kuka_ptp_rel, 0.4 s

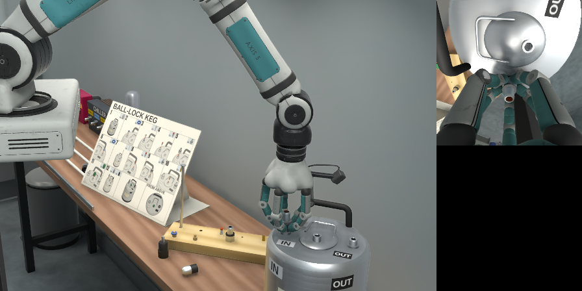R joints 14 46 99 0 35 154, 593 -128 258, 0 0 -100, -98 -22 0, 19, tips 0 -17 145, 16 -5 145, 10 14 145, -11 14 145, -17 -6 145. Torso joints 872. Base. Camera 252 -1190 859, 17 92 -36, 99 -17 2

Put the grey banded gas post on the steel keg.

PTP_REL {A1 0.01, A2 -0.01, A3 -0.06, A4 0.00, A5 0.14, A6 10.29}
GRIP(21.0)
SET_thumb({thumb_x 0.0, thumb_y -20.0, thumb_z 12.7})
SET_index({index_x 24.1, index_y -11.1, index_z 16.7})
SET_middle({middle_x 16.9, middle_y 26.6, middle_z 20.9})
SET_ring({ring_x -16.2, ring_y 26.7, ring_z 20.5})
SET_little({little_x -26.3, little_y -12.0, little_z 17.9})
